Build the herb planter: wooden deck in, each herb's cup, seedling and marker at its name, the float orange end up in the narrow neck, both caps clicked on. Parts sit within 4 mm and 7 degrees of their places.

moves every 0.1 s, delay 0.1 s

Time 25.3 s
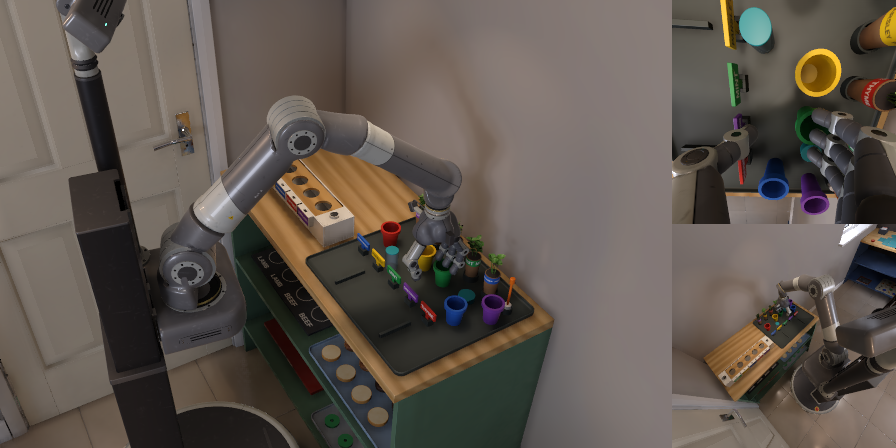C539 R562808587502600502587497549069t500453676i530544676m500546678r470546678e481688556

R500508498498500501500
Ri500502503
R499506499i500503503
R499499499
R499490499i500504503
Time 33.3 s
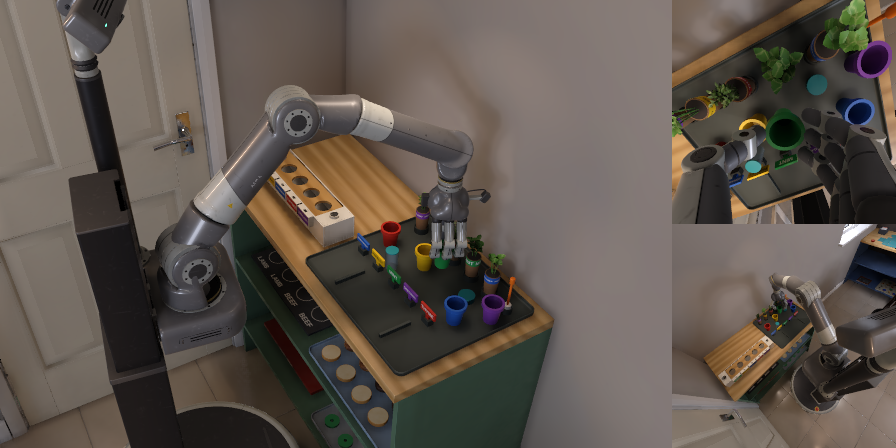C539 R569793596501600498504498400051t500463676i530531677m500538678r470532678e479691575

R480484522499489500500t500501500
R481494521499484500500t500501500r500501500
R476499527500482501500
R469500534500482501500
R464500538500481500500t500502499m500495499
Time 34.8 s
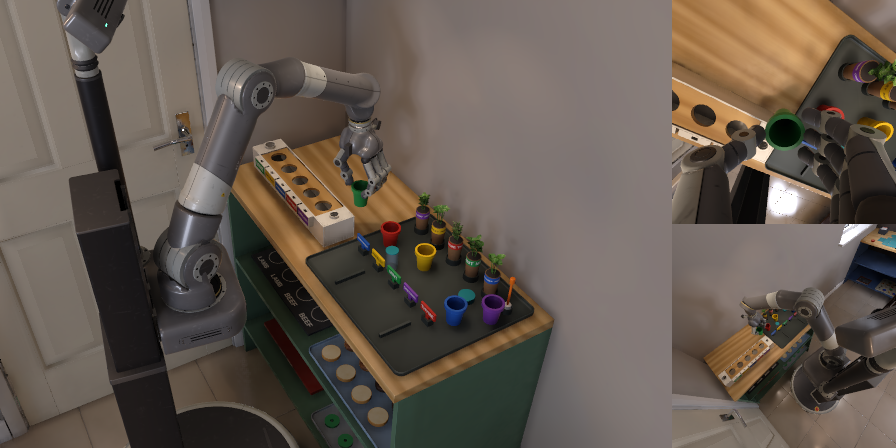C539 R514788655503600499586497450051t500462676i530532677m500537679r470532677e453681586

R464501539500481500500m500495499
R464501539500482500500m500496499
R464500539501482500500
R465500538501482500500m500496499
R465501538500482500500t500503499
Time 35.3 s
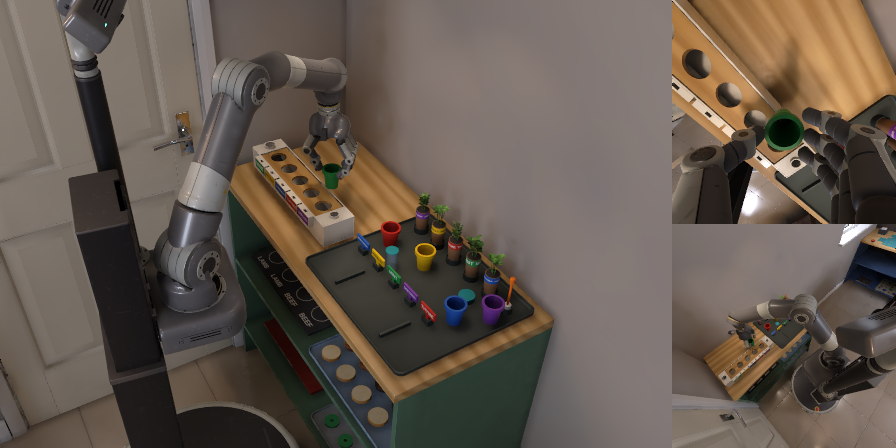C539 R496788674503600500598497480051t500462676i530532677m500537678r470532677e451683592

R464501539500482500500m500495499e499512519
R464501539500482500500
R465500538501482500500t500504499
R464501539501481500500t500505499i500499500r500499500
R464501539500481500500m500494499
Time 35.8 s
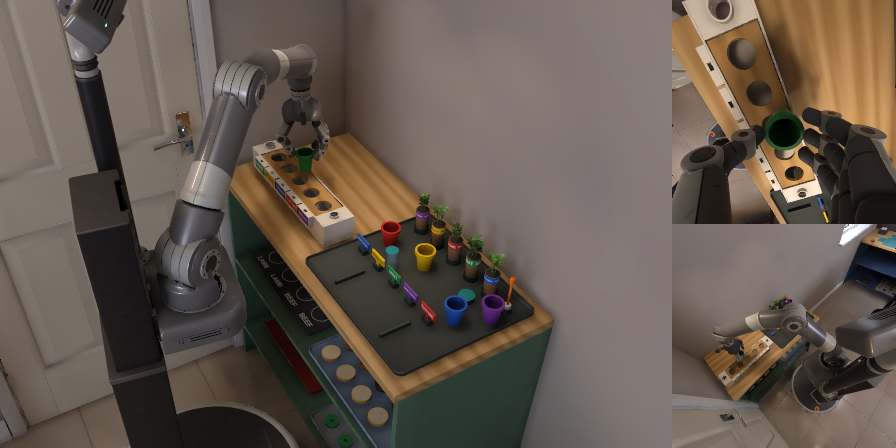C539 R476789696503600501599496515051t500462676i530532677m500537678r470532677e449690603

R465501538500482500500t500505499
R465501537501483500500
R468501534501484500500t500504499m500495499
R479504523501489500500r500501500
R490507511501494500500t500503499i500501500m500496499
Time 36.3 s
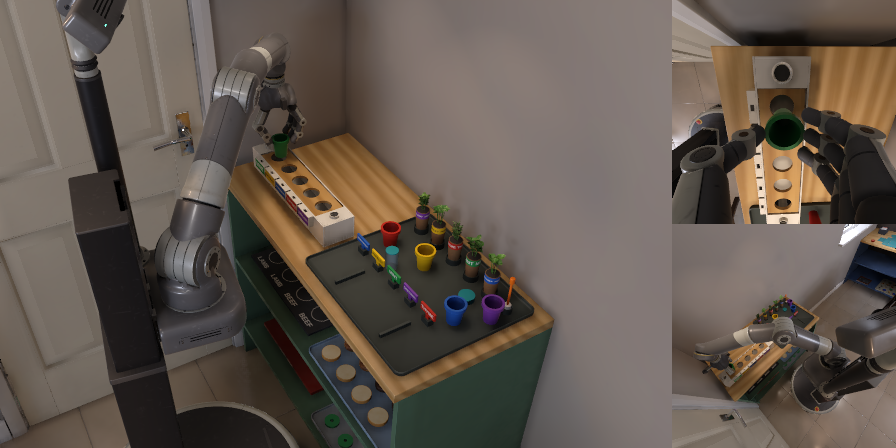C539 R458790716503600502589496546051t500463676i530531677m500537678r470531677e444701617

R497504503t500502500
R499501501m500495499
Rt500504500i500499500m500494499r500499500
Rt500506499m500494499
R501499499500500500500
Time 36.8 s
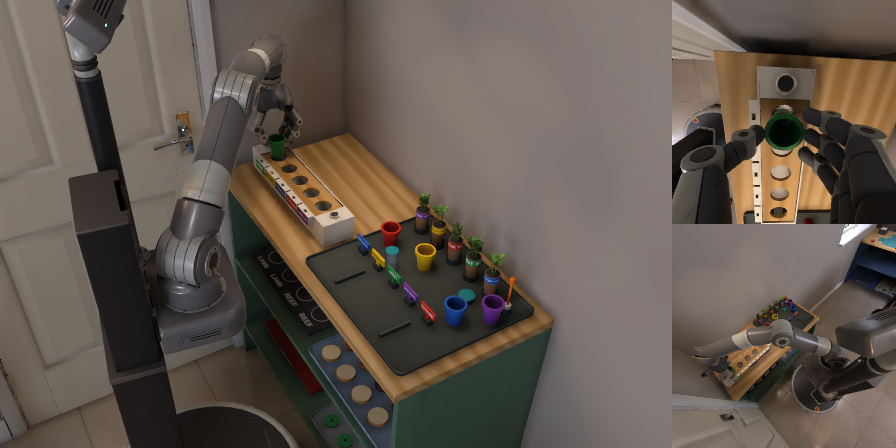C539 R456792718503600502587496549051t500463676i530531677m500537678r470532677e443704620

Rt500504499m500495499
Rt500503499i500501500r500501500
Rt500502500m500496500
R500501500t500501500
R500509499r500501501
R501519498501500500500i500501500m500496499
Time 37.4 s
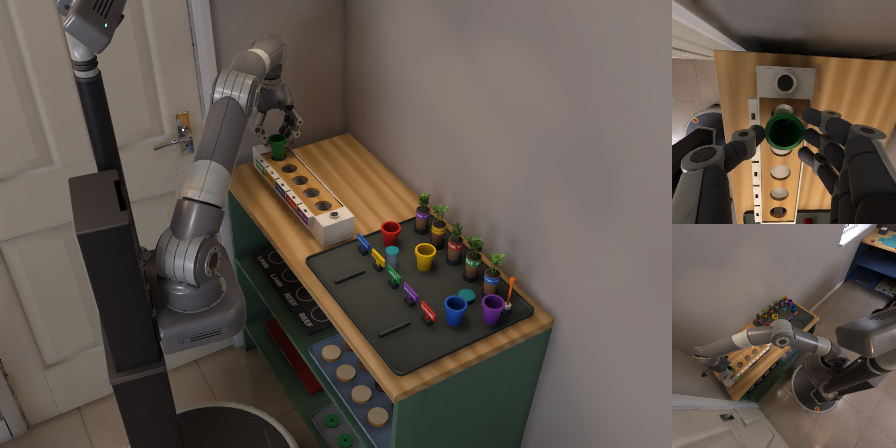C539 R456792718503600503587496549051t500462676i530532677m500537679r470532677e443704620

R501525498
R501525499
R500520500t500501500
R500513500
R500506499
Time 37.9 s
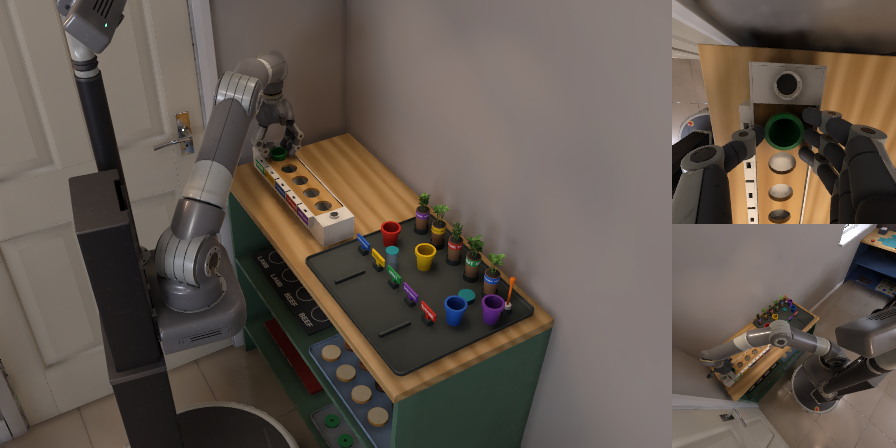C539 R457805717503600503587496549051t500462676i530532678m500537678r470533678e444706621

R500501499
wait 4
R499500500r500501500
hold
Rm500497500
hold
hold
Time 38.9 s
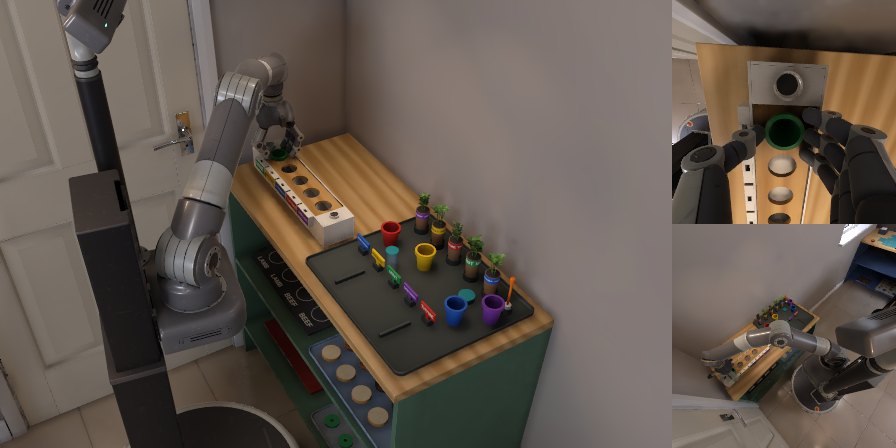C539 R457805717503600503587496549051t500463676i530532678m500537679r470534678e444706621

Rm500498499
Rt500499500m500499500
Rt500498500i500502500m500501500r500502500
Rt500496500i500503500m500503500r500503500
Rt500495500i500505500m500504500r500505500
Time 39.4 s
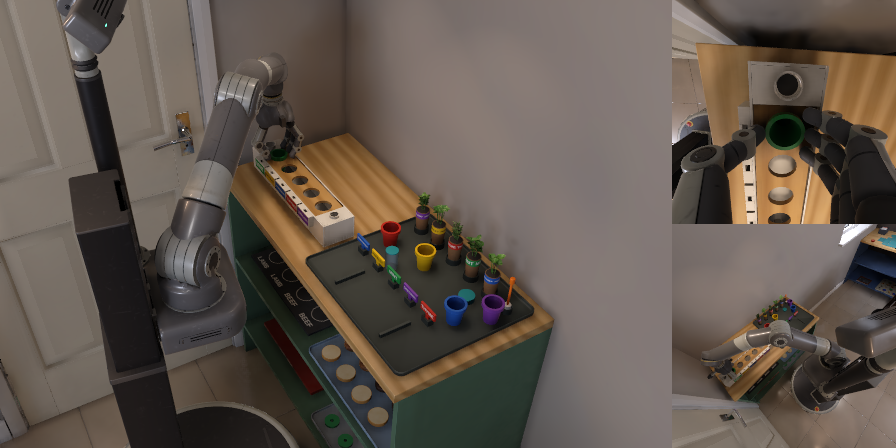C539 R457805717503600503587496549053t500463676i530534678m500539679r470535678e444706621

Rt500494500m500504500
Rt500493501i500503500m500501500r500503500
Rt500492501
Rt500492501
R498500499t500491501
Rt500491501
Rt500490501
Rt500489501
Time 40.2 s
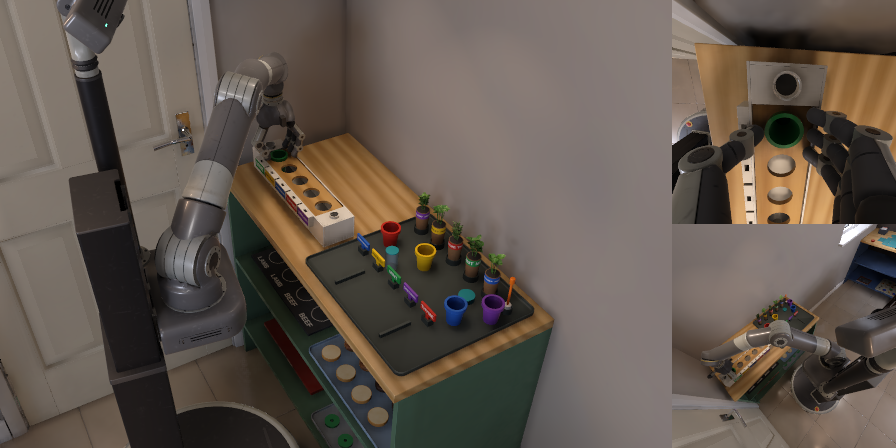C539 R457805718503600504587495549059t500459676i530538678m500542679r470539678e444706621

hold
Rt500488501
hold
Rt500488501
R497496498t500487501
R497487497
R504484492t500492501i500502500r500502500
R517489484t500504500
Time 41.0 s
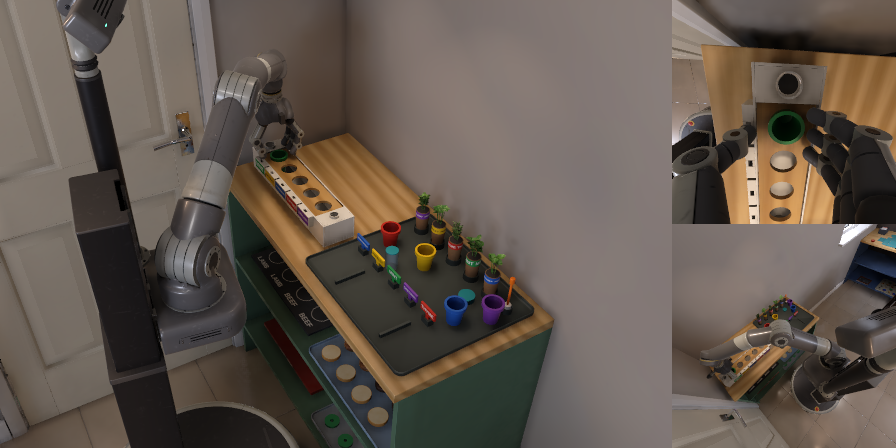C539 R456801717503600503587496549069t500449677i530538678m500542679r470539678e444705620

R528496474t500508499m500499499r500501500
R534498466t500508499
R538498461
R539499460499500501500
R538500461
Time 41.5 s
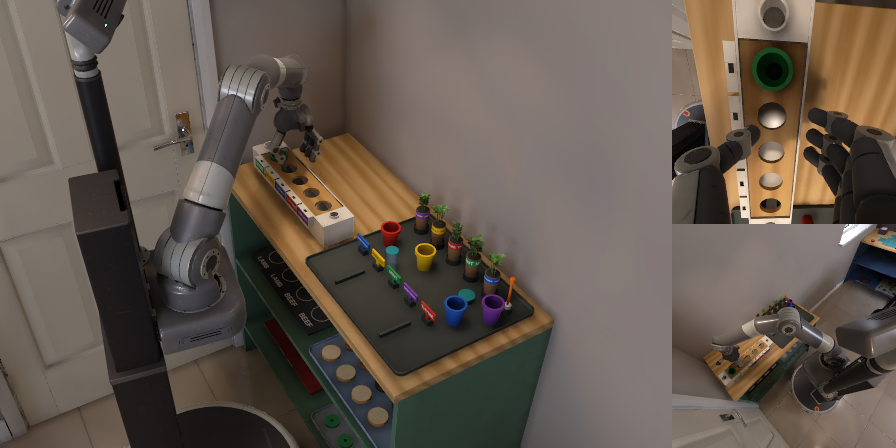C539 R473799700503600504587496549061t500456676i530540678m500541678r470540678e450695609

R538500462499500500500
R538499461
R538499461499500500500
R538500461e514492478
R538500462
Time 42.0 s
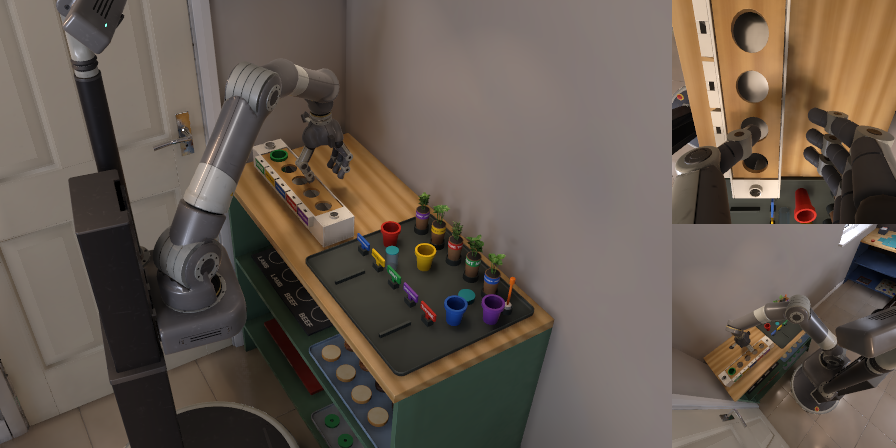C539 R496799676502600503587497549061t500456676i530540678m500541678r470540678e458687593

R538500461499500500500
R537499461
R538499461
R538500461499500500500
R538500461
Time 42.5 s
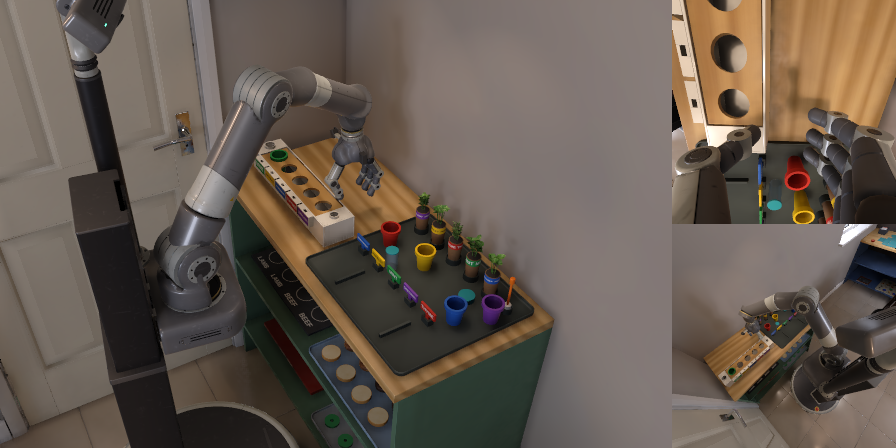C539 R518799654502600502587497549061t500456676i530540678m500541678r470540678e464684582

R538500461499500501500
R537499462
R536500464
R529502471
R519506481
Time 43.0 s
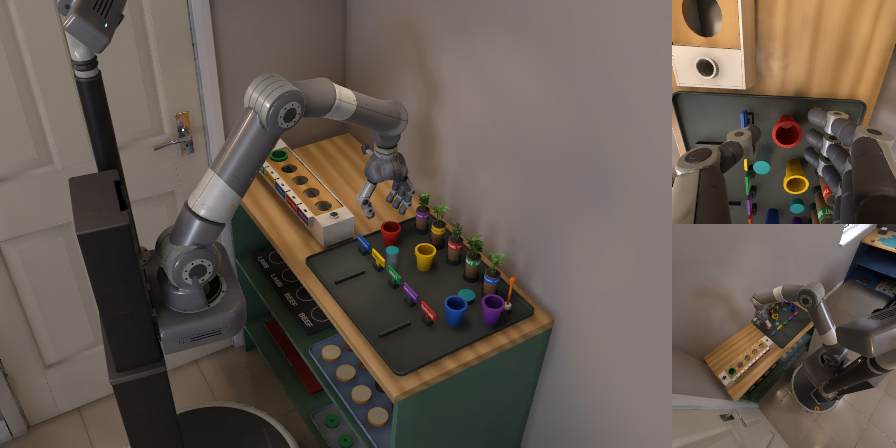C539 R536799636501600501587498550061t500456676i530540678m500541678r470540678e470685576

R509506491
R503503497
hold
hold
hold
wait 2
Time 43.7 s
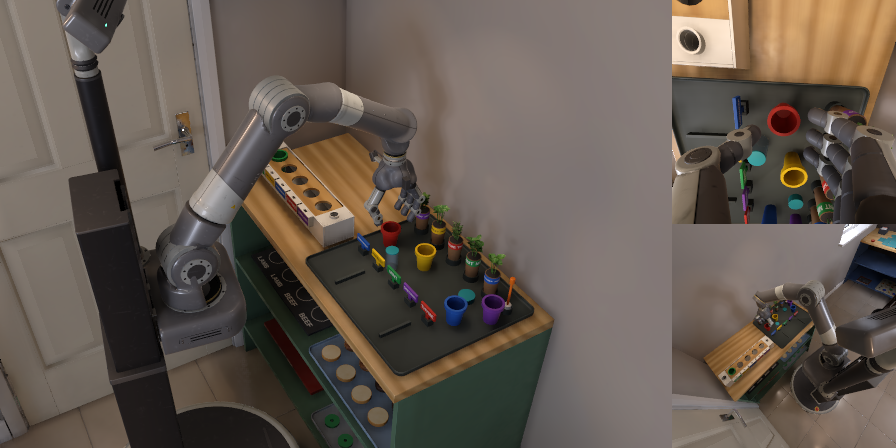C539 R539801632501600501587498550061t500456676i530540678m500541678r470540678e472686574

R500510500t500496500i500506500m500504500r500505500
R500519501m500505500
R500523501
R501520501
R500511501
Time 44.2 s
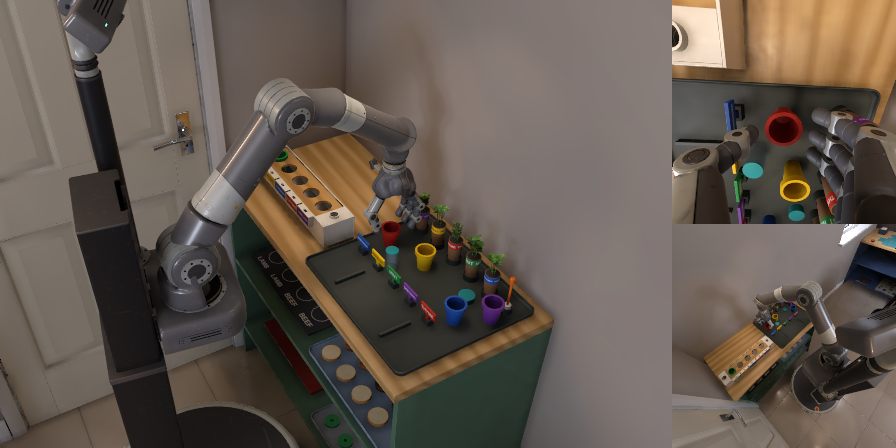C539 R539809633501600501587499550068t500453676i530545678m500545678r470545678e475688576

R500503500
hold
hold
R500500500
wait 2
R501500500
hold
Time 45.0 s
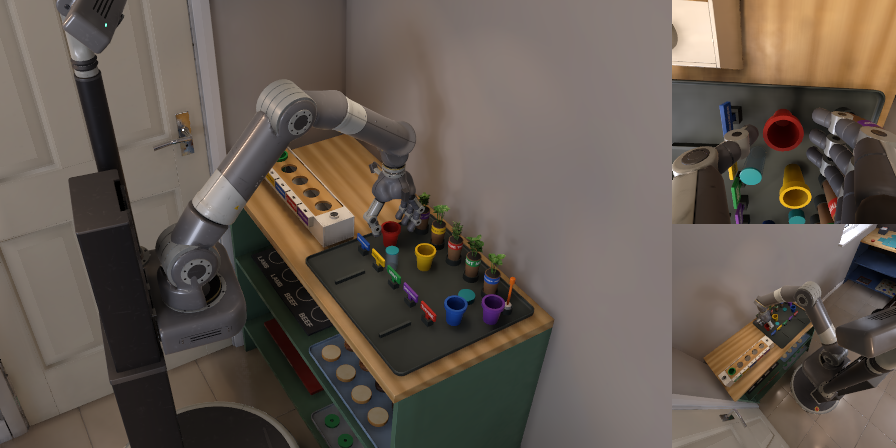C539 R539811633501600501587498550069t500453676i530545678m500545678r470545678e476689577

hold
R500500500
hold
Rt500508500i500492500m500492500r500492500
Rt500502500i500499500m500499500r500499500
Rt500505499i500498500m500498500r500497499
Rt500505500i500496500m500495500r500495500
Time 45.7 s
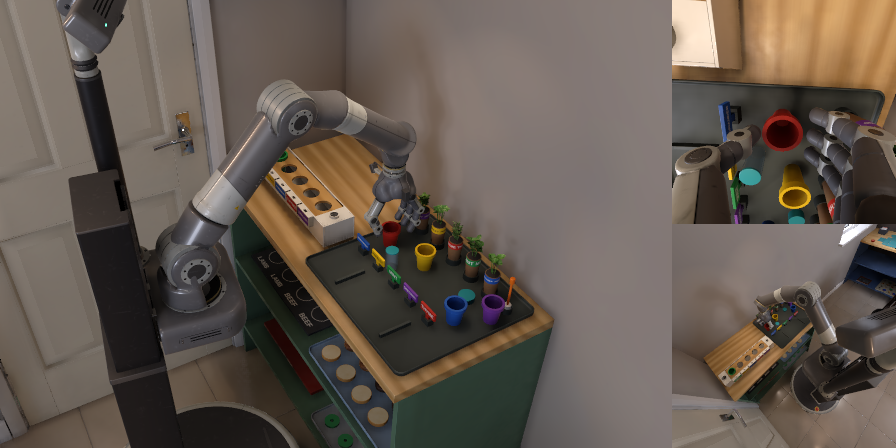C539 R540811633501600501587498550062t500457676i530542678m500542678r470542678e476689577

Rm500495500r500495500
Rt500504500m500495500r500495500
Rt500503500i500496500m500496500r500496500
Ri500499500m500499500r500499500
Rt500506499i500498500m500497500r500498500
Rt500509498i500497499m500496499r500497499
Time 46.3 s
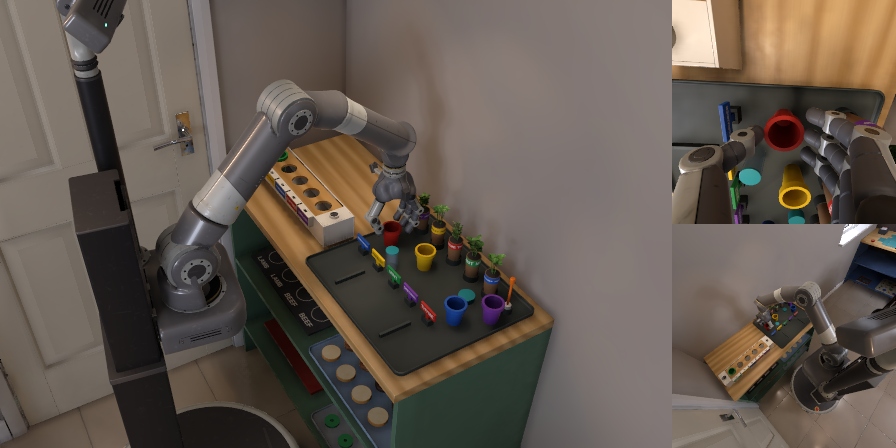C539 R540811633501600501587498550053t500461676i530537678m500537678r470536678e476689577

Rt500509498m500495499
Rt500509498i500496499m500492498r500496499
Ri500497500m500490499r500496500
Rt500507499
Ri500498500
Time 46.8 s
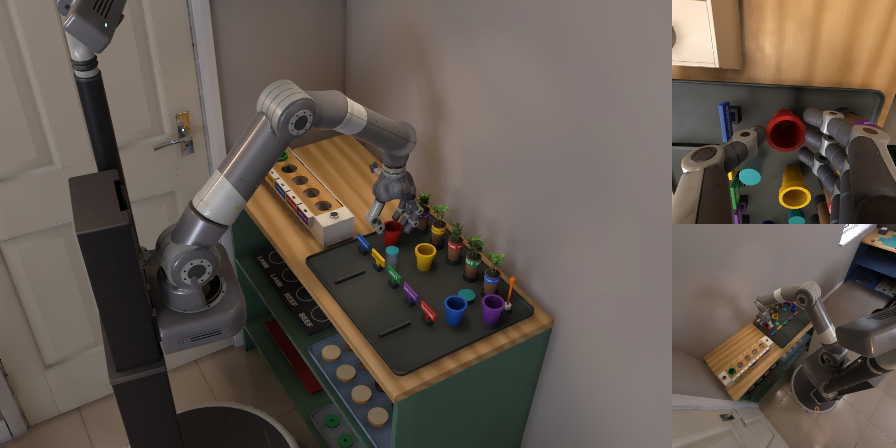C539 R540811633501600501587498550050t500465675i530532677m500539678r470531677e476689577

R500494500t500505500i500500501m500492499
R499484501t500503500i500501501m500493499r500501500
R495472503t500501500i500502501r500502501
R488462507i500502500m500494499r500503501
R479462514t500501500
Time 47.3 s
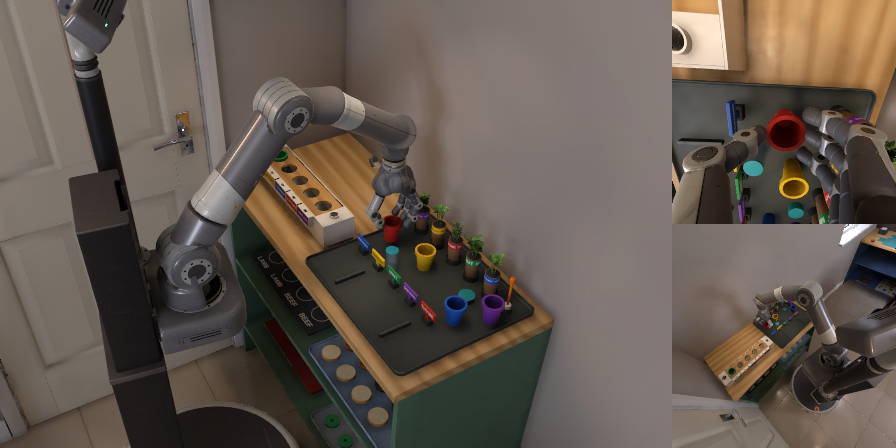C539 R538802634502600501587498549051t500464676i530533678m500539679r470531678e471685575

R469470521t500501500m500495499r500502500
R463480525499500500500t500501500i500501500
R460486527
R458490528500500500500r500501500
R458492528i500501500
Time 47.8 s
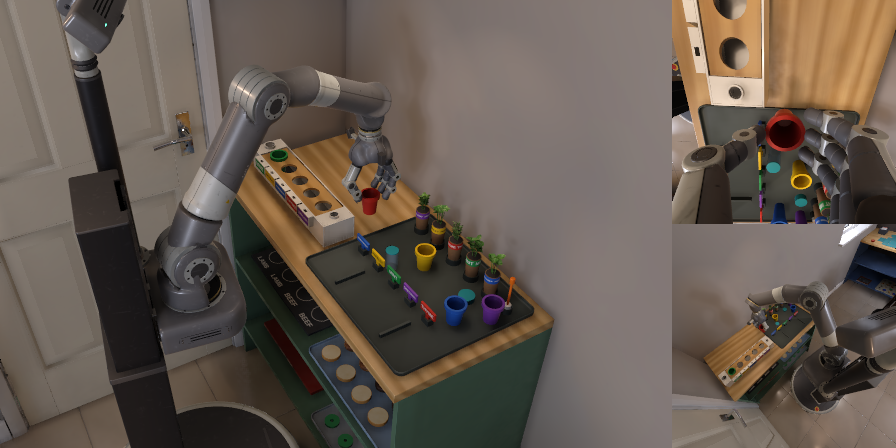C539 R522789645502600501587498550052t500463676i530534678m500538678r470533678e461680576

R458492528
R458492528500500500500
R458492528m500495499
R459491527t500503499i500499500m500494499r500499500
R462496525501500500500
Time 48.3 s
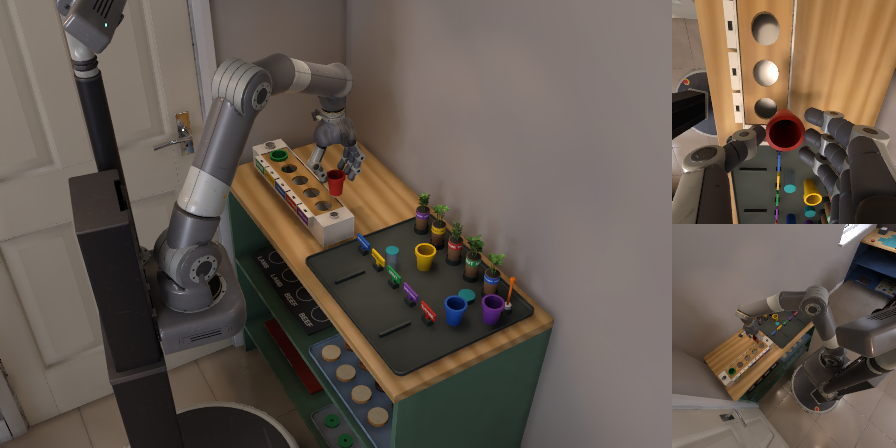C539 R496784662503600501587497549051t500463676i530535678m500538678r470534678e451678581

R467507522
R477516515
R489521508
R497517502
R500508500
